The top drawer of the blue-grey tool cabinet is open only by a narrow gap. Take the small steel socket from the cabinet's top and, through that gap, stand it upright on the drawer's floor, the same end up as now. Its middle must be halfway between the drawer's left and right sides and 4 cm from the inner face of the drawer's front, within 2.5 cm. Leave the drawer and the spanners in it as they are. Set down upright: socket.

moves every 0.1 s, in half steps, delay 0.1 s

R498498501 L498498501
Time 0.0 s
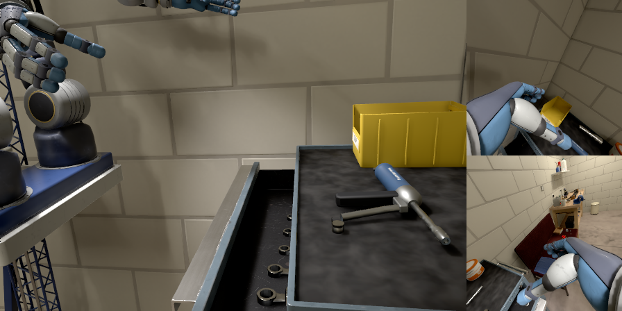C516 R456500358588548498490513401081t513490603i518589604m503590605r489590602e358437425 L496473467572534440436498423081t513510603i518411604m503411605r489410602e368437488

Rm500499500
Ri498500500m500484499r500491501
Ri496500500m500463488r500464495
Ri496500500m501454468r502447472
Rm502466464r502458456
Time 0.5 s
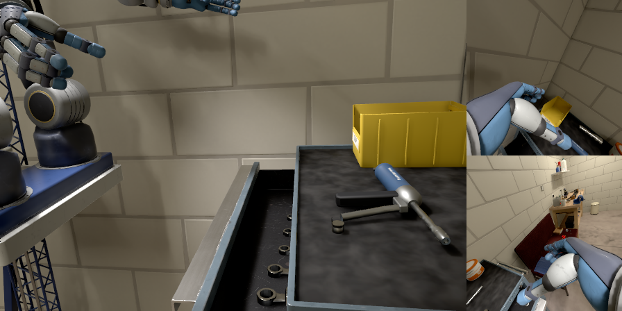C516 R456500358588548498490513401064t513490603i514589604m504544583r490542586e358437425 L496473467572534440436498423081t513510603i518411604m503411605r489410602e368437488

Rm501485474r502482465
Rr501497483
Rm500499494r500499494
Rt500501500i499498500r500500495
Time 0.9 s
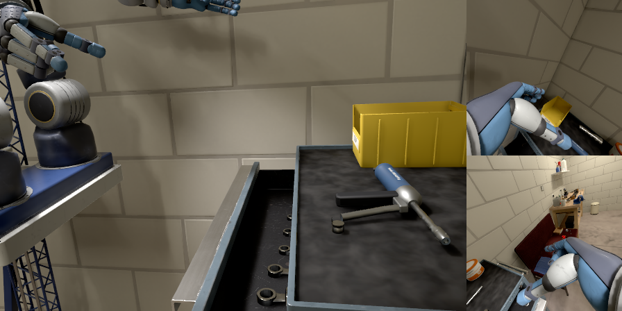C516 R456500358588548498490513401060t513490603i513588604m505536564r492533558e358437425 L496473467572534440436498423081t513510603i518411604m503411605r489410602e368437488

R507502502498496501500t500511501i499488501
R523508506495492504500t500516501i500488501
R543514510492486507500t500514501i500490500
R560520514490478509500m500500499
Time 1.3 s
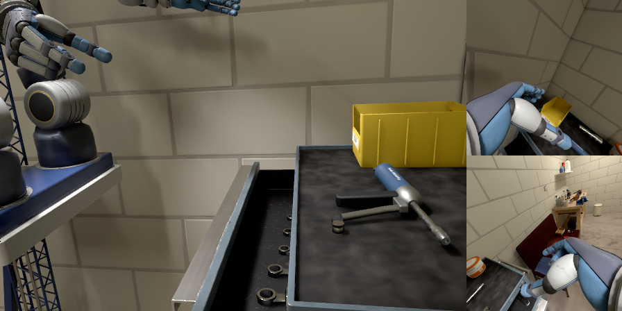C516 R461501359586550501496510401039t513504605i513574606m505536563r491533555e361436421 L496473467572534439436498423081t513510603i518411604m503411605r489410602e368437488

R572526517486474510500t501526497i502475497m501500498r500501498
R580526518482472511500t500511499i500492500m500500499r500500499
R583526520481470514500t502525494i502475494m500500498r500500498
R580526518481470514500t500487501i499513500m500500501r500500501
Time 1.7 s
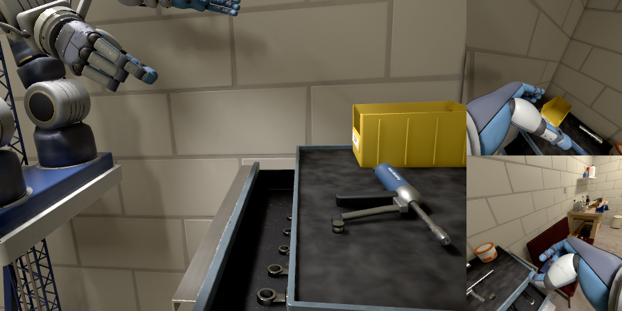C516 R480509364578560514520497402005t514526602i514552604m505536561r492534554e377434412 L496473467572534439436498423081t513510603i518411604m503411605r489410602e368437488

R576526517483470513500
R572524519484470515500t499482502
R570524519482470516500r500500501
R568524518480472516500
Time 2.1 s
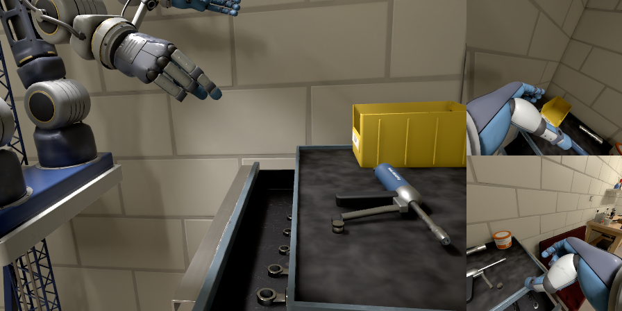C516 R495514367568570521539489409033t513508605i513571605m505536563r491534555e393436409 L496473467572534440436498423081t513510603i518411604m503411605r489410602e368437488

R563524515480472516500
R559522516482472516500
R556524513482472516500
R556524515482472518500
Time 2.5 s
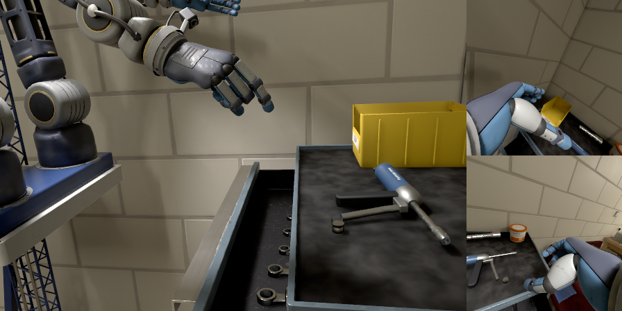C516 R508520371554581523559483421034t513507605i513572605m505536563r491534556e406440405 L496473467572534440436498423081t513510603i518411604m503411605r489410602e368437488

R554526513482472518500
R550526513482472518500
R548528513482472518500
R546528514482472518500
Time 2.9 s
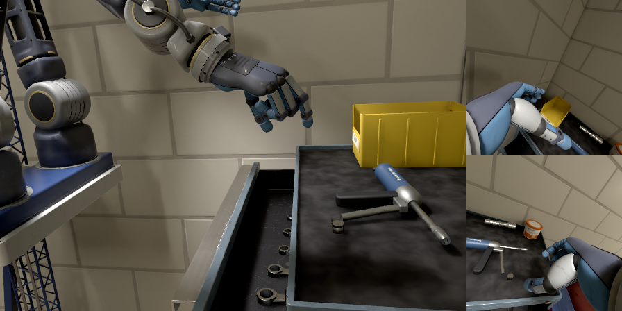C516 R520528374535591520579483441034t513507605i513572605m505536563r491534556e415445397 L496473467572534439436498423081t513510603i518411604m503411605r489410602e368437488

R543532512480472518500
R540534509480474518500
R538536510482474518500
R534538509482472518500
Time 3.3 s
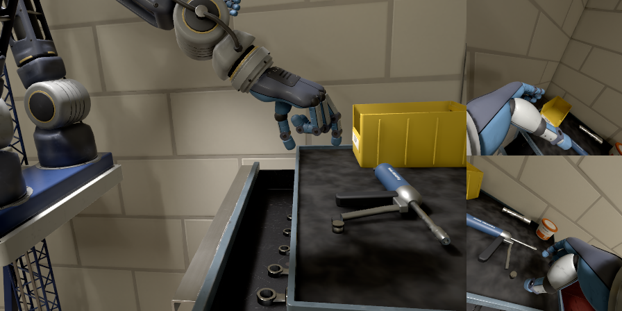C516 R529536376518598512591488460034t513507605i513572605m505536563r491534556e424453388 L496473467572534439436498423081t513510603i518411604m503411605r489410602e368437488

R529542508483472520500
R527544507483472520500
R522542504484476517500
R516538504487480514500
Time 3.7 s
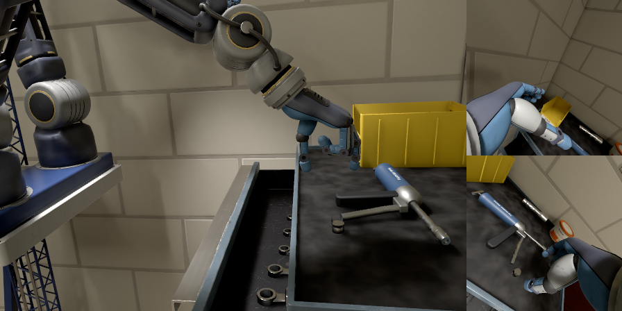C516 R534545376504600503597497478034t513507605i513572605m505536563r491534556e433463381 L496473467572534440436498423081t513510603i518411604m503411605r489410602e368437488

R509530504492486509500
R505522503
R502512501
R500504500
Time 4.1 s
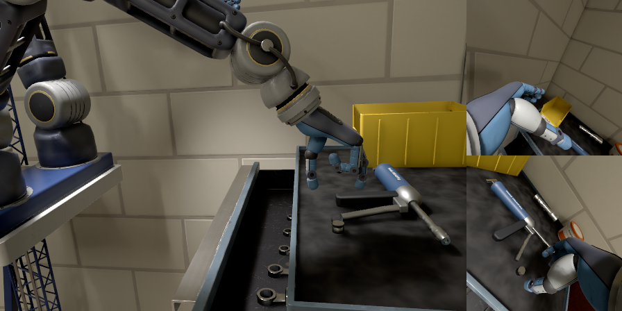C516 R536550376500600500599500484034t513507605i513572605m505536563r491534556e436467380 L496473467572534440436498423081t513510603i518411604m503411605r489410602e368437488

R498500501
hold
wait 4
R496496499
hold
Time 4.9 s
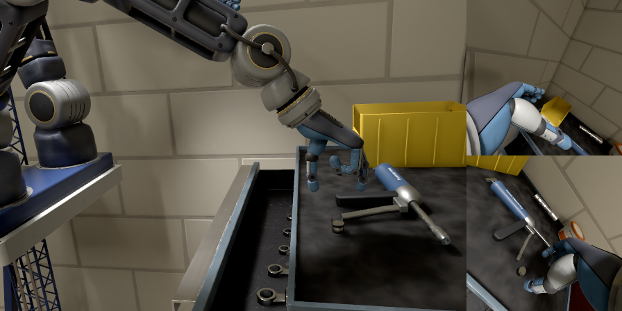C516 R536550376500600500599500484034t513507605i513572605m505536563r491534556e436467380 L496473467572534440436498423081t513510603i518411604m503411605r489410602e368437488

R496496501
hold
hold
R500516500500502500500t500506500i500494500
R502534499
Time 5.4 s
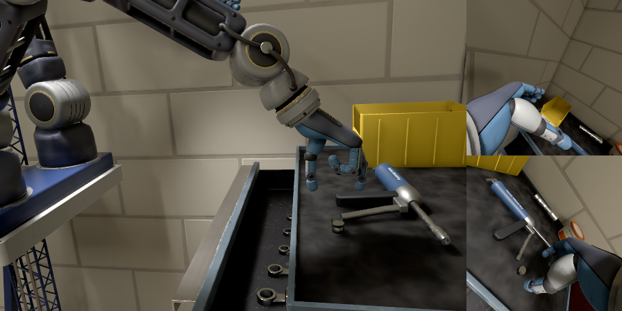C516 R535550376500600500599500483034t513507605i513572605m505536563r491534556e437467380 L496473467572534440436498423081t513510603i518411604m503411605r489410602e368437488

R502546499500502500500i500494500
R501546502500502500500t500504500i500495500
R499536502t500503500i500495500
R498526501t500504500i500496500
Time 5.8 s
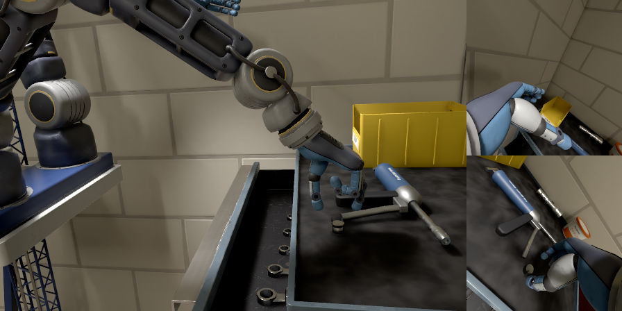C516 R536561377500600500598500482023t513514605i513563605m505536563r491534556e441471382 L496473467572534440436498423081t513510603i518411604m503411605r489410602e368437488

R498516499t500504500i500496500
R498506501t500505500i500496500
R498500501t500505500i500496500
Rt500505500i500496500
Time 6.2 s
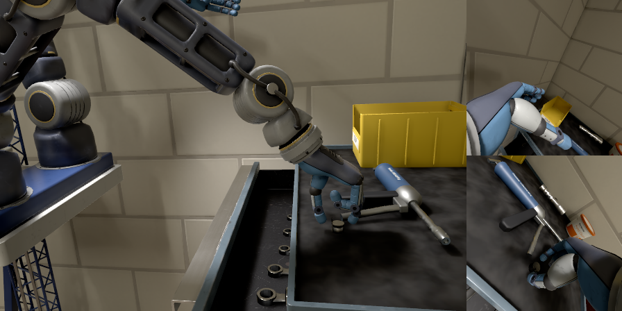C516 R536564376500600500598500482017t513519605i513559605m505536563r491534556e442472382 L496473467572534440436498423081t513510603i518411604m503411605r489410602e368437488

R498498501t500505500i500496500
Rt500505500i500496500
Rt500503500i500496500
Rt500504499i500497499m500500499
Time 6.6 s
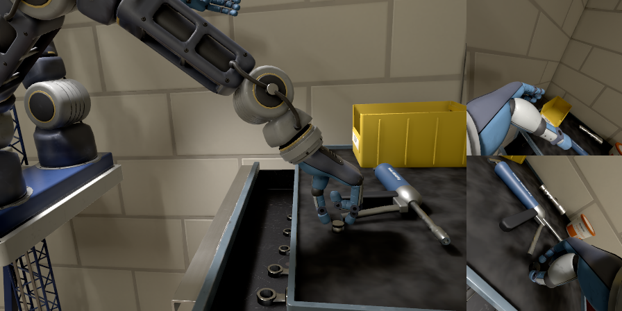C516 R536564376500600500598500482011t513523605i513556606m505536563r491534556e442472382 L496473467572534440436498423081t513510603i518411604m503411605r489410602e368437488

Rt500507498i501493498m500500497r500500497
hold
Rt500508498i501492498m500500497
R498496501m500500497r500500498
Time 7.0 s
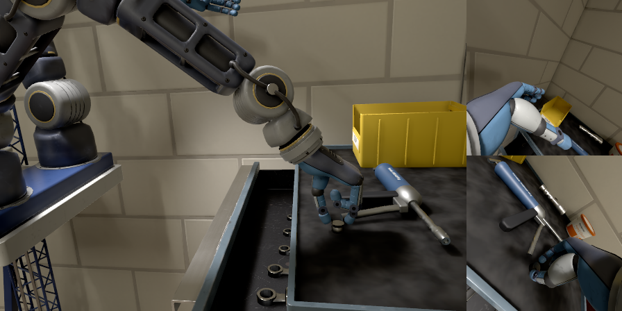C516 R536564376500600500598500482009t513524605i513555605m505536559r491534553e442472382 L496473467572534440436498423081t513510603i518411604m503411605r489410602e368437488

R498490501r500500498
R498480501m500500497r500500498
R498470501
R498464501m500500498r500501498
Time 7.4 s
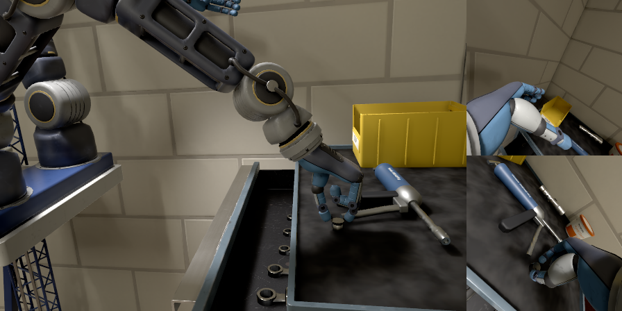C516 R536561376500600500598500482009t513524605i513555605m505537556r491534551e440471382 L496473467572534439436498423081t513510603i518411604m503411605r489410602e368437488

R498464501
R498468501
R498480501
hold
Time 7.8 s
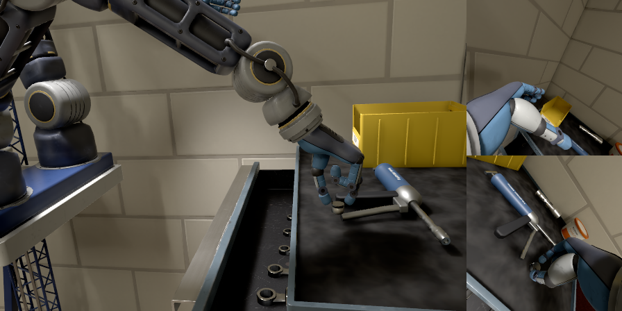C516 R536554376500600500598500482009t513524605i513555605m505537555r491535549e438469381 L496473467572534439436498423081t513510603i518411604m503411605r489410602e368437488

hold
R493498510500492500500
R485498521500484500500
R480498531500474500500
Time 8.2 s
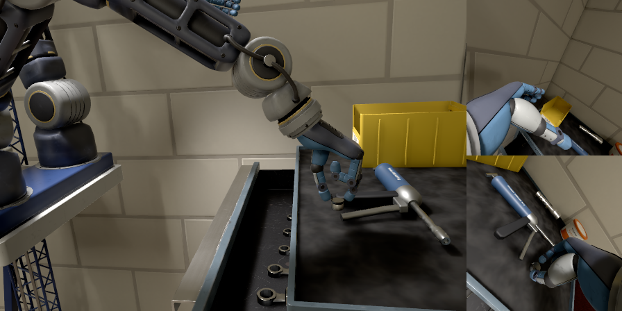C516 R535554378500600500599500486009t513524605i513555605m505537555r491535549e437468380 L496473467572534439436498423081t513510603i518411604m503411605r489410602e368437488

R475498543500466500500
R472498546500464500500
R472496546500462500500e481512456
R472496546500462500500e482518453
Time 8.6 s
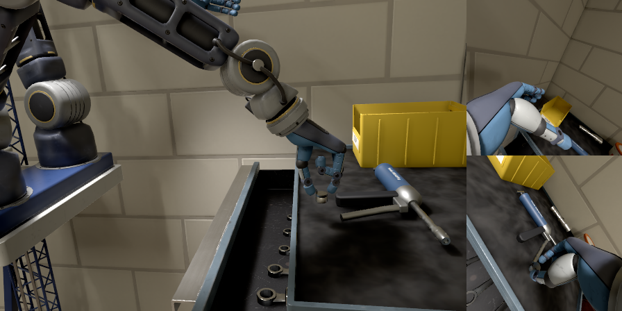C516 R530554387500600500599500510009t513524605i513555605m505537555r491535549e433469372 L496473467572534439436498423081t513510603i518411604m503411605r489410602e368437488

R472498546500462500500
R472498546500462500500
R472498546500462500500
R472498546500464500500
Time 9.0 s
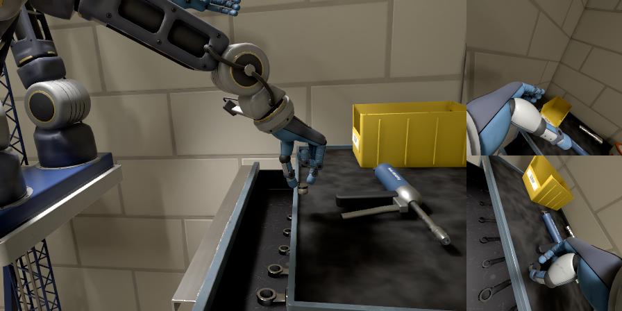C516 R524554396500600499592500538009t513524605i513555605m505537555r491535549e430473364 L496473467572534439436498423081t513510603i518411604m503411605r489410602e368437488

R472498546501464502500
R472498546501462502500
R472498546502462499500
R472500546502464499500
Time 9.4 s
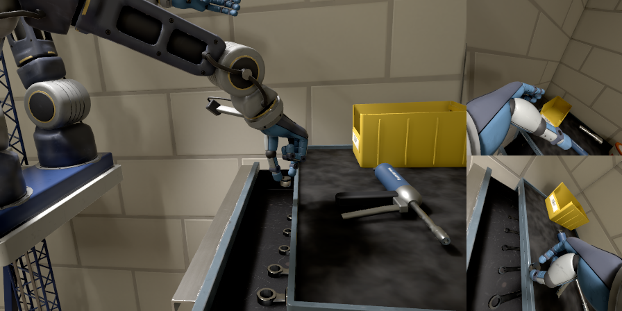C516 R519554406500600499578501563009t513524605i513555605m505537555r491535549e430479358 L496473467572534439436498423081t513510603i518411604m503411605r489410602e368437488

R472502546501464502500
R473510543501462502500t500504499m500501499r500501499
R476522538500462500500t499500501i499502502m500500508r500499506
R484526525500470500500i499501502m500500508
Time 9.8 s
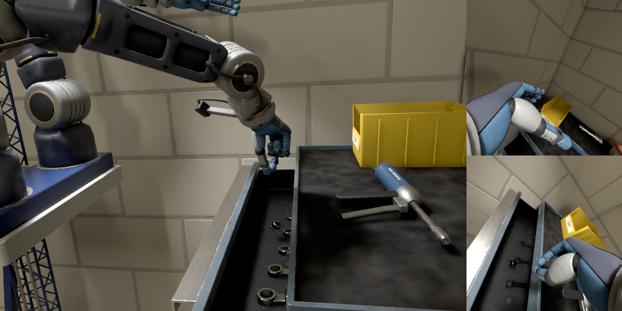C516 R513556416500600500558500582000t513531603i514548604m506537555r491535549e433487356 L496473467572534439436498423081t513510603i518411604m503411605r489410602e368437488

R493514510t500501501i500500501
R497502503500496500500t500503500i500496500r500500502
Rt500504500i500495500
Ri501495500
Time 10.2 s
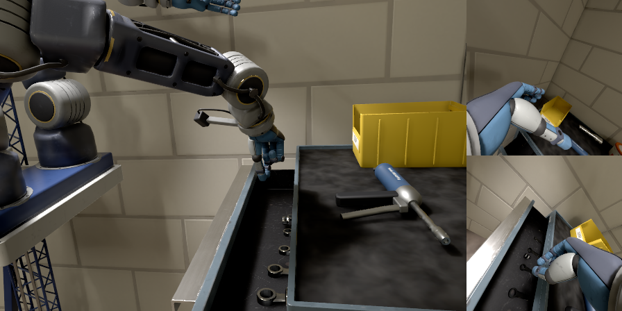C516 R512559418500600500549500587000t513533604i513547606m506537562r492534555e434490355 L496473467572534440436498423081t513510603i518411604m503411605r489410602e368437488

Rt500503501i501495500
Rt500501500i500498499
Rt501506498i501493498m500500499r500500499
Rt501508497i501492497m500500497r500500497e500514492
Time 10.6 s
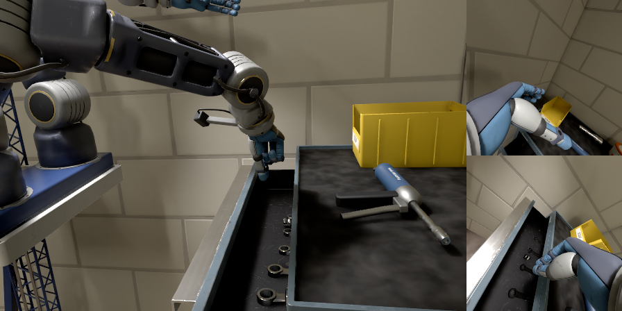C516 R512559418500600500549500587000t512534605i514542605m506537562r492534555e434490355 L496473467572534440436498423081t513510603i518411604m503411605r489410602e368437488

Rt501507498i501495498e500526485
Rt501505499e500524487
R499496502501508502500t500498500i500503501r500500501
R499494502501518502500t500487500i499514501m500500502r500500502
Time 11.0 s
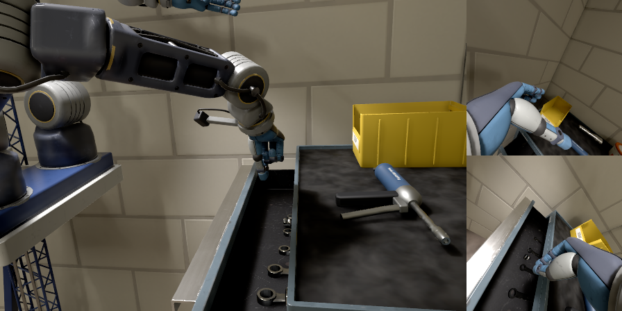C516 R512559418499600500551501586000t512534605i514544606m506537560r492534553e434493353 L496473467572534440436498423081t513510603i518411604m503411605r489410602e368437488

R501492504499526504500t500481500i499520500m500500503r500500503
R504492505500532506500
R505494509502536506500
R505494509502536506500
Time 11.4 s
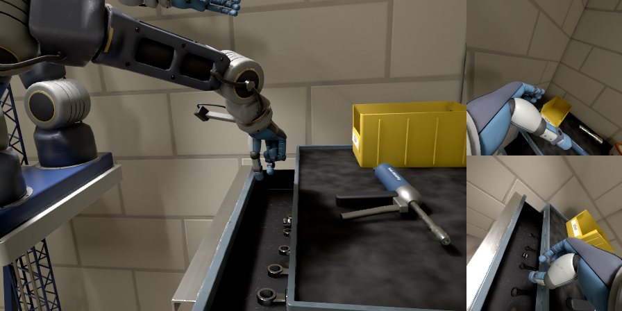C516 R512558419496600500566503575020t512517605i513562606m506537562r492534555e433483358 L496473467572534440436498423081t513510603i518411604m503411605r489410602e368437488

R505496509502536508500
R505496509504536507500
R505496509504536505500
R504496507504536505500
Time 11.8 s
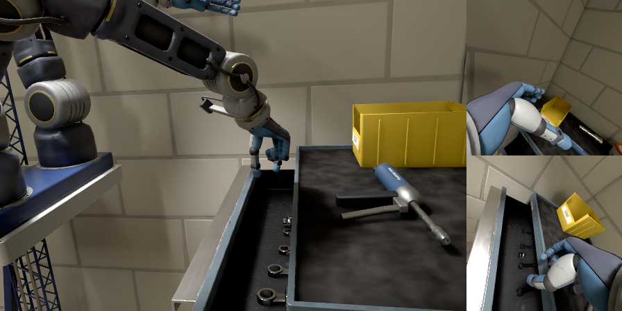C516 R514557421491599505584505554023t512515605i513564606m506537563r492534556e434473368 L496473467572534440436498423081t513510603i518411604m503411605r489410602e368437488

R504498507504536505500
R504498507504536505500
R505498509504536505500
R504498507506536505500
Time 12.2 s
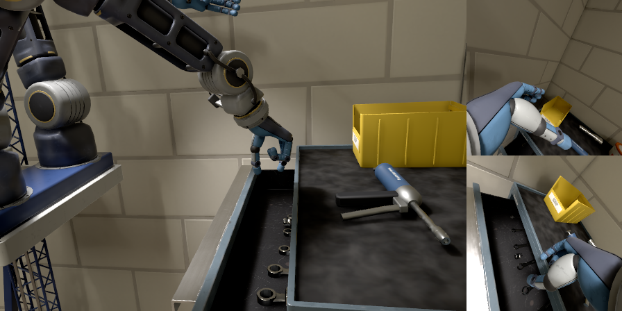C516 R515557423489599510595508530023t512515605i513564606m506537563r492534556e434465380 L496473467572534440436498423081t513510603i518411604m503411605r489410602e368437488

R502498508505536503500
R502498508505536503500
R503496510505536503500
R504498507505536503500
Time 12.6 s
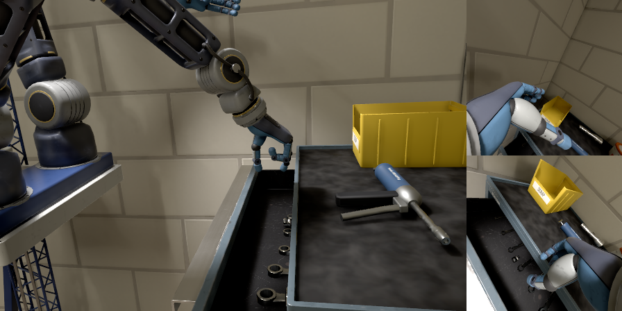C516 R516557425490598518599510503023t512515605i513564606m506537563r492534556e434459393 L496473467572534440436498423081t513510603i518411604m503411605r489410602e368437488

R504498507505536503500
R504498507507536502500
R502498508507534502500
R502498508507536502500
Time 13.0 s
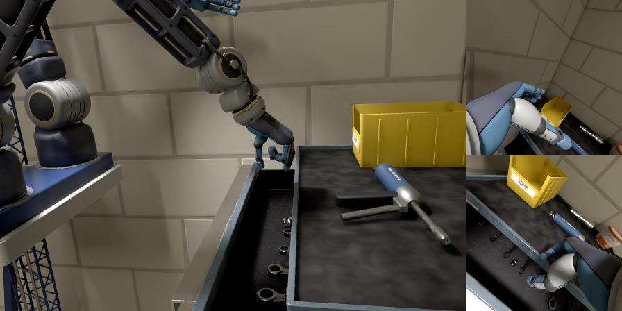C516 R518557426493597525597512477023t512515605i513564606m506537563r492534556e434456405 L496473467572534440436498423081t513510603i518411604m503411605r489410602e368437488

R502498508506536500500
R502498508506536500500
R502498508506536500500
R502498508506536498500
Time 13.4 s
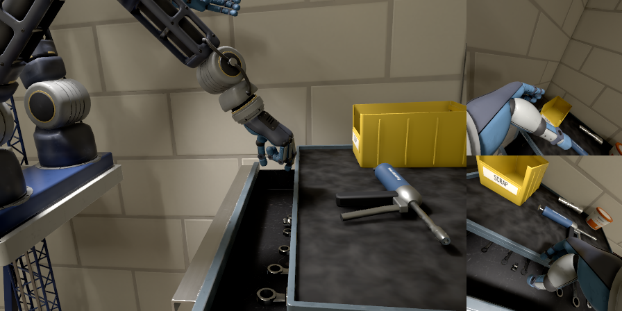C516 R519557428500595531587515453023t512515605i513564606m506537563r492534556e434456417 L496473467572534440436498423081t513510603i518411604m503411605r489410602e368437488

R502498508506536498500e498502544
R502498508506536498500
R502498508506536498500
R501498510506536498500
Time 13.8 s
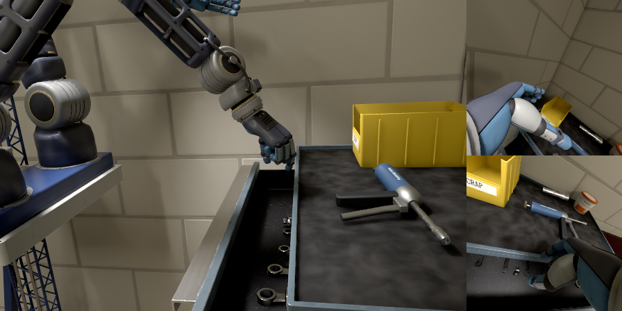C516 R520557430510594534571517432023t512515605i513564606m506537563r492534556e434456427 L496473467572534440436498423081t513510603i518411604m503411605r489410602e368437488

R500500508506536498500
R501502510505534496500
R503502510505536496500
R502500508505536496500
